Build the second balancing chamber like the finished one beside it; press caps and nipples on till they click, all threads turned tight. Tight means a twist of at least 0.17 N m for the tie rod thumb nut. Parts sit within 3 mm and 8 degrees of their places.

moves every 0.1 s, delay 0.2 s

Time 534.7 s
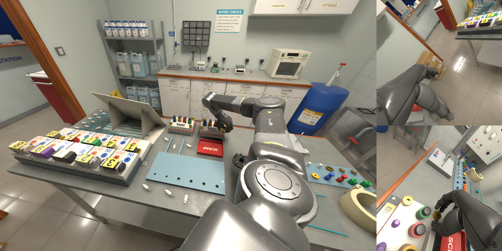C538 R557629402500600500595500470028t515525624i524568625m507568625r491540566l478539559e571561345 L363540176500600500574500433096t515512623i521394624m504394625r487393622l472396602e420543119 E452538

R499500500500483500500
R499500500500465500500l501500500
R500499500500457500500
R500499500500456500500
R499499500500457500500
R499500500500457500500
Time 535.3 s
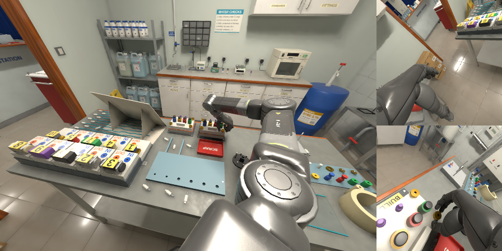C538 R557629402500600500600500509028t515525624i524568625m507568625r491540566l479539559e579560341 L363540176500600500574500433096t515512623i521394624m504394625r487393622l472396602e420543119 E452538

R499500501500457500500
R499499501500460500500t500501500i500498500m500497500
R498499500501475500500t500504500i500495500m500495500
Rm500495500
Ri500495500m500495500
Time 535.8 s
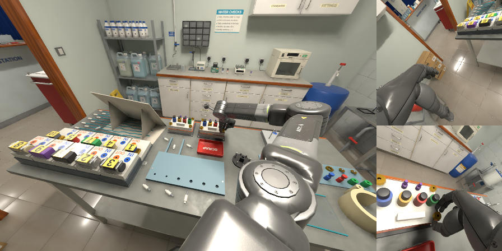C538 R556629402500600500565500576027t515525624i524567625m507568625r491540566l479539559e593557329 L363540176500600500574500433096t515512623i521394624m504394625r487393622l472396602e420543119 E452538

R498500501499505500500t500503501i500496500m500499500
R498500501499524501500
R498499501500544501500t500504500
R498500500500555500500t501507498i499496499m499495498
R499500500499557499500t502521492i498489496m499487495r499500498l500500498
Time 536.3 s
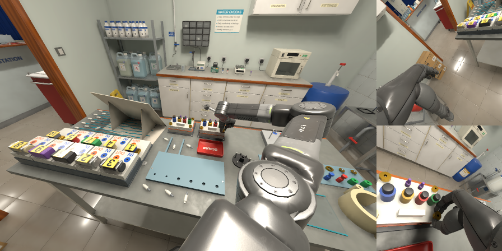C538 R556629402499600500569501572018t515530625i524561626m507564626r491540566l479539559e592557330 L362540176500600500574500433096t515512623i521394624m504394625r487393622l472396602e419543119 E452538

R499500499499557499500t503529487i497484494m499482492r500500497
R499499498499555499500t503529487i497484493m499481491l501500497e462505524
R499499497499535499500t503526488i497485494r500500497
R498498497t503526489r500500497l501500498
Rt504524490i498487495m499482492l500500498
